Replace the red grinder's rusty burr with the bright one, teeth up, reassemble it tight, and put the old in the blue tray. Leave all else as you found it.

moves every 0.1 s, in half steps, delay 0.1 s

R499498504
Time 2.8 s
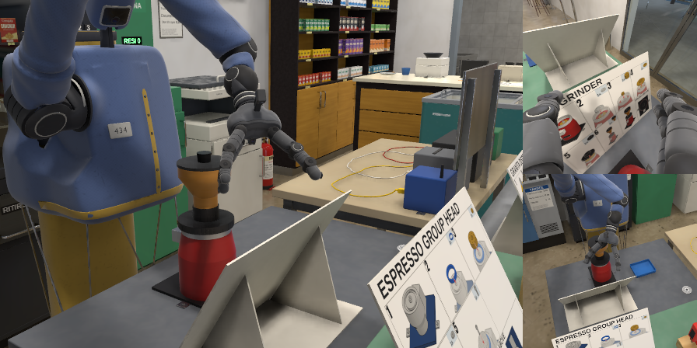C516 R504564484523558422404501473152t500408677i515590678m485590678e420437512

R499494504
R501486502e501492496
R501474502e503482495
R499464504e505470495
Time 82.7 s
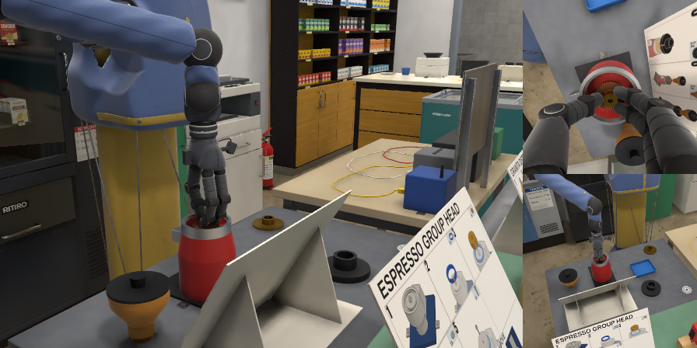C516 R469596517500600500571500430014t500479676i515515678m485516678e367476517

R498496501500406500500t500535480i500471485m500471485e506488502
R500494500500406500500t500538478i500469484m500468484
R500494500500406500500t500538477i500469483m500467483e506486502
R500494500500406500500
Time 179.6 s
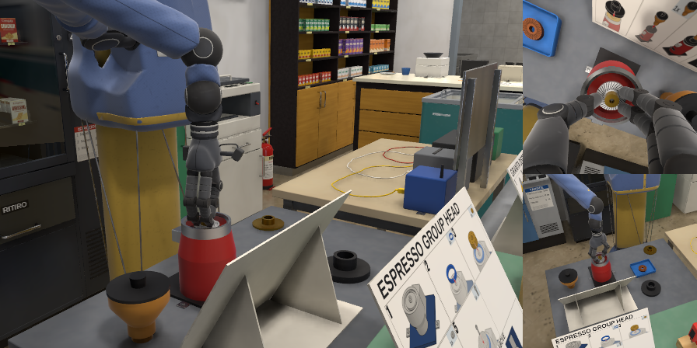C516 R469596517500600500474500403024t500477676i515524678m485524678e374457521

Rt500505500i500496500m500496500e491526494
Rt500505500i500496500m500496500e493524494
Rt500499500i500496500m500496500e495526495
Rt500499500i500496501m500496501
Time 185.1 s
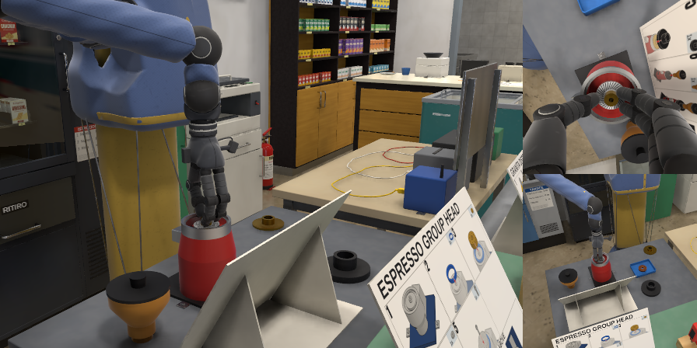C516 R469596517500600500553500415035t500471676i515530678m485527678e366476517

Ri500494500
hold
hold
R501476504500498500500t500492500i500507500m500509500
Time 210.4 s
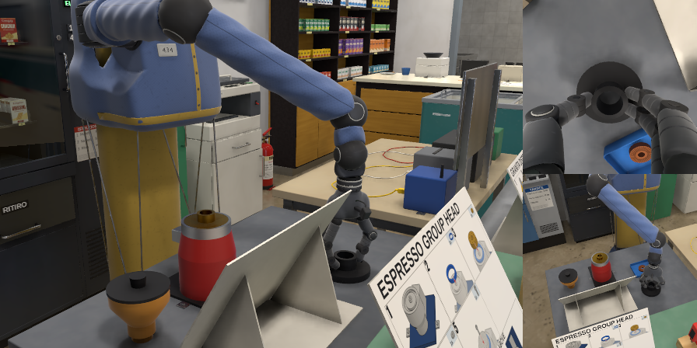C516 R552632538500600500406500467049t500462676i515534678m485534678e458490542

Rt500545479i500466487m500466488
Rt500545479i500464486m500464487
hold
hold
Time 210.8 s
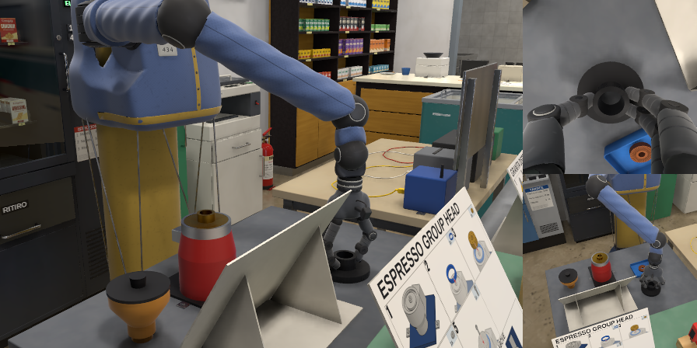C516 R553633539500600500406500467046t500465676i515534678m485534678e458492542

R499492502
R499484502
R499466502498496499500
R496448501498492499500
R485424500500486500500
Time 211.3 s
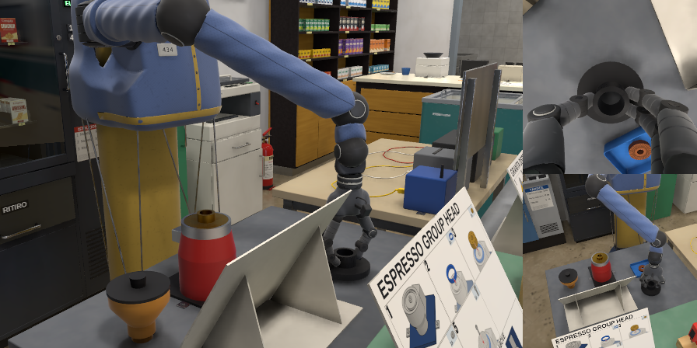C516 R552628538500600499406500465046t500465676i515534678m485534678e456487541

R474404497502480501500
R464392494502474501500
R456388492500474500500
R453388491499474502500
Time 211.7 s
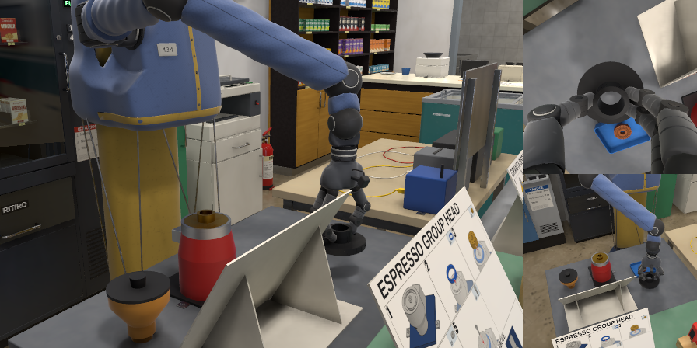C516 R547611537500600500412500453046t500465676i515534678m485534678e449475538

R449392490501474502500
R429416485501474502500
R406442481501474502500
R390462477501474502500e405460474
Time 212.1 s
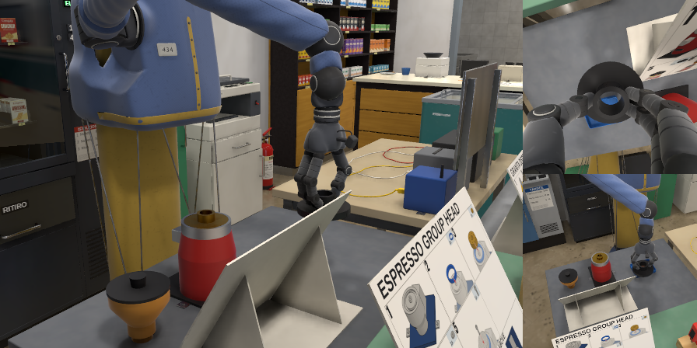C516 R532588534500600499424500435046t500465676i515534678m485534678e429455532

R386470475502474501500e403466476
R386474477502474501500
R386474477501474502500
R386478477501474502500
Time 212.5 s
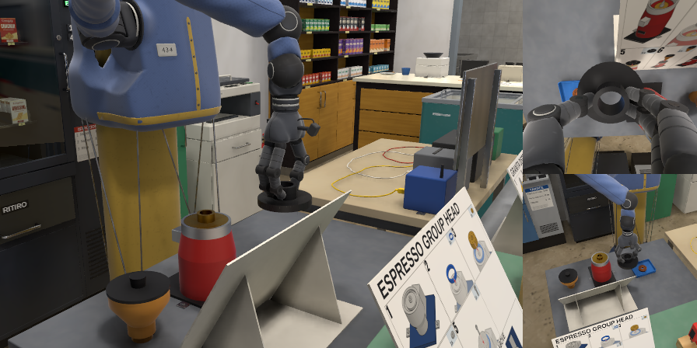C516 R508583528501600500439500421046t500465676i515534678m485534678e405448527

R386478475499474502500
R385482475499474502500e398486493
R388486478501474502500e398494495
R396492480501476502500e390530487
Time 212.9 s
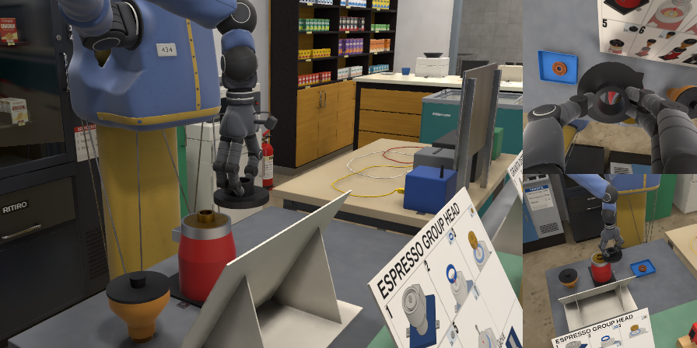C516 R483579522501600500456500410046t500465676i515534678m485534678e381445525

R408496481499478502500e391562481
R434506484499482502500e425554486
R463512492499488502500e467530493
R485508500
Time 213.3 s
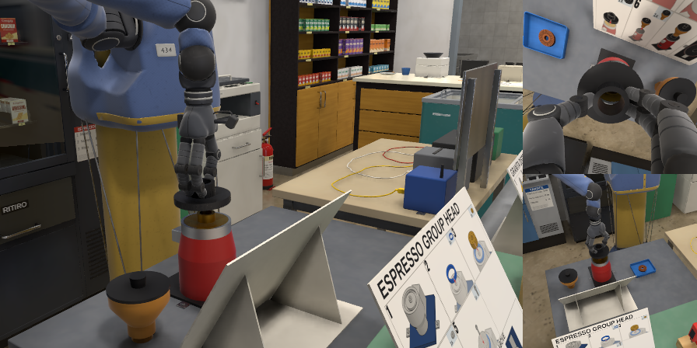C516 R466579518501600500469500405046t500465676i515534678m485534678e365453522

R499498504499498502500
hold
hold
hold
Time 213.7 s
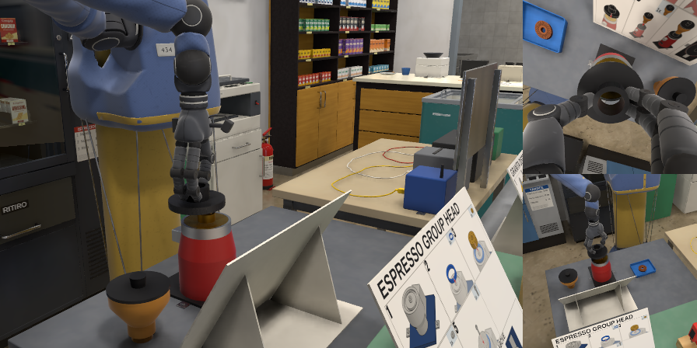C516 R464581518500600500472500404046t500465676i515534678m485534678e364455522

hold
R513506499
R526516497
R528520497
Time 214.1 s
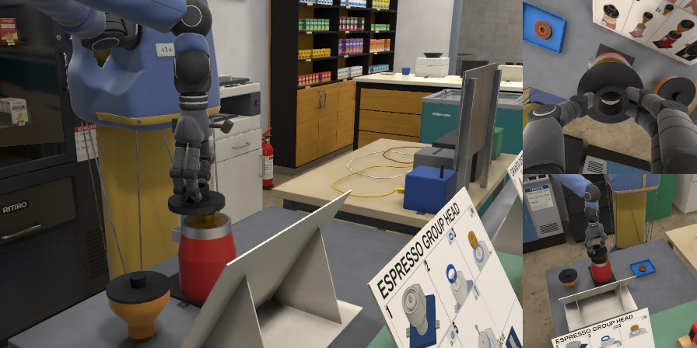C516 R465582518500600500471500404046t500465676i515534678m485534678e365455522

R519520499
R508514500
R504508501
R501502504
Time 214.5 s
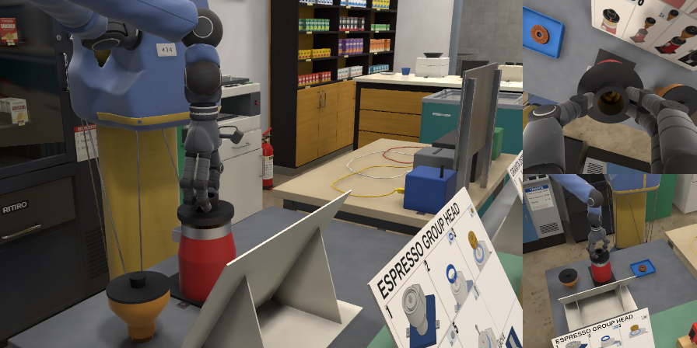C516 R469587516499600500471500404046t500465676i515534678m485534678e370457521

R500500506
R498498508
R497498505
R496496501
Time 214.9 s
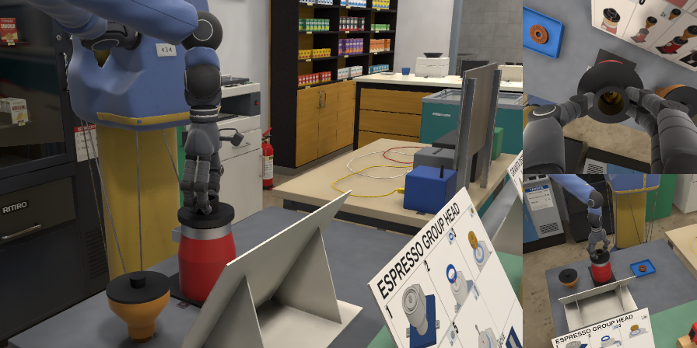C516 R469588517500600500471500404046t500465676i515534678m485534678e370458521

R496496499
R501496498
R504498499500502500500
R503500503500508500500
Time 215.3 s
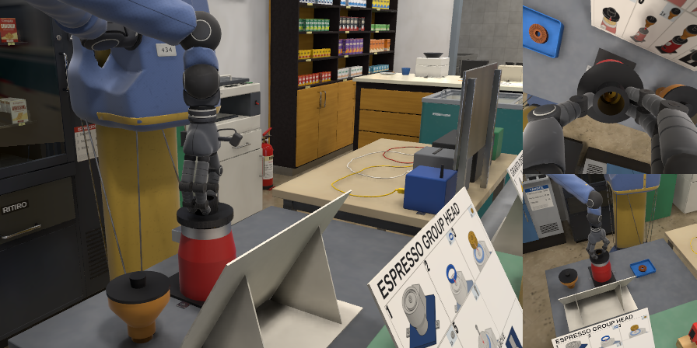C516 R469588516500600500471500404046t500465676i515534678m485534678e370458521

R501502504500516500500
R501504504500530500500
R501504504500542500500e499510498
R499506504498550499500t500543480m500464486
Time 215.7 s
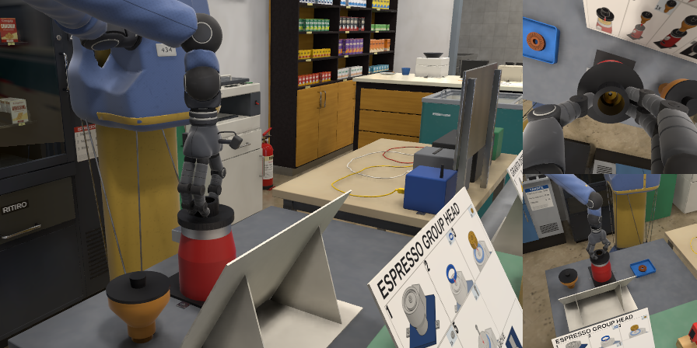C516 R469589516500600500455500411046t500465676i515534678m485534678e370460520

R499504504498552499500
R499502502500550500500
R499500502500544500500
R499500502500526500500
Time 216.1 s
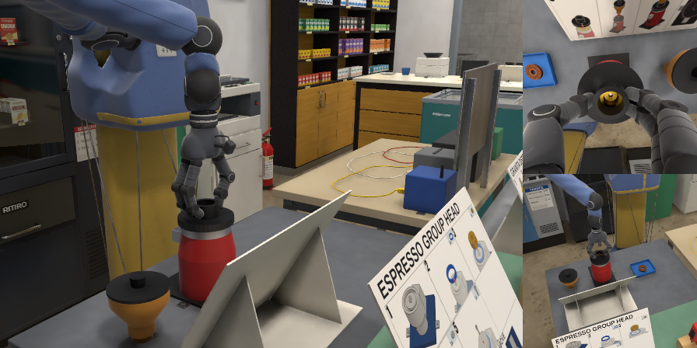C516 R469590516500600500428500430046t500465676i515534678m485534677e370462520

hold
hold
R499498502500542500500e499510498
R499498502500582500500
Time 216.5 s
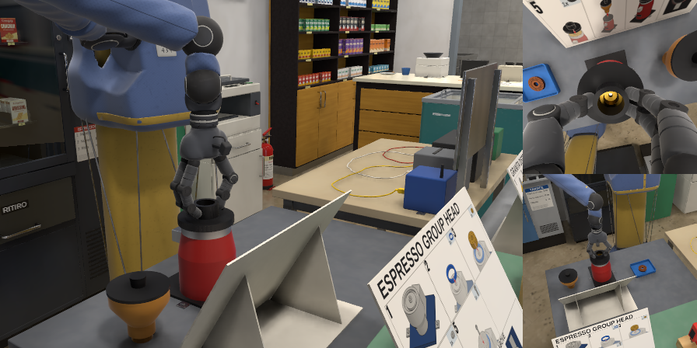C516 R469590516500600500421500439046t500465676i515534678m485534677e370463520

R499498502500596500500e493522496
R499498502500598500500
R499498502500598500500e493520496
R499498502500596500500
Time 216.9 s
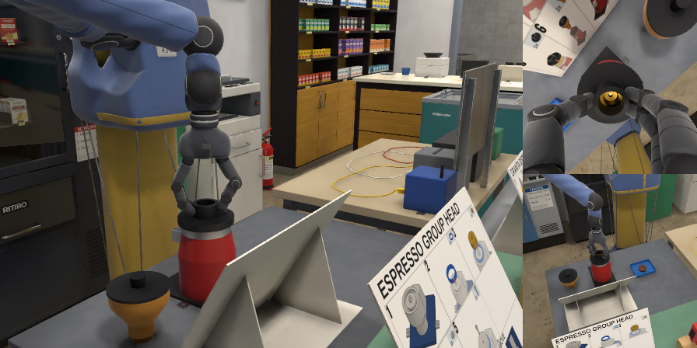C516 R469591516500600500401500511046t500465676i515534678m485534677e369467519

R499498502498596499500
R499498502498598499500e490516497
R499498502500598500500
R499498502500596500500
